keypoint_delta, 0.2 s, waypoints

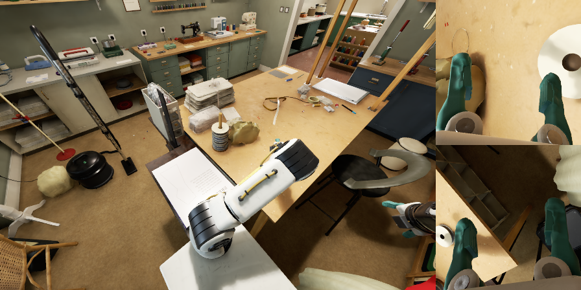R 553 507 164, 31 91 29, 19 23 -95, 72. L 335 654 591, 29 65 71, 4 73 -69, 72. Camera 1675, 0 73 68, 100 0 0

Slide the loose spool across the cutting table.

R502499501496501499498500499 L546532500459471560477441519
